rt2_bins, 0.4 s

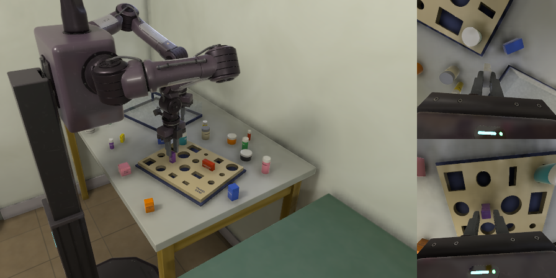R 321 -58 74, 0 0 -100, 96 27 0, 29. L 458 117 107, 0 -1 -100, -64 77 0, 13. Base. Camera -174 -1019 771, 49 71 -51, 83 -56 2

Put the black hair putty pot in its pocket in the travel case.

0 178 108 147 127 128 113 105 110 110 143 128 127 185 234 128 128 128
